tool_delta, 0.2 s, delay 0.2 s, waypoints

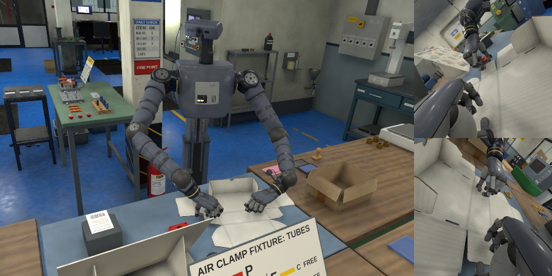R 61 837 1056, 9 100 -1, 99 -9 -7, 25, tips 16 18 107, 17 72 107, 6 43 74, -10 40 66, -22 39 60. L 248 842 1104, -31 94 -17, 82 35 44, 12, tips 17 -28 106, 17 -66 108, 6 -43 74, -10 -40 66, -21 -39 60. Base. Camera 851, 3 41 91, 100 -6 0

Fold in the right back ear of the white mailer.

R507526482500500501483t503510497i500500500m499500500r501500500l501500500 L500502512501501500501t499499500i500500500m500500500r500500500l501500500 B500500500
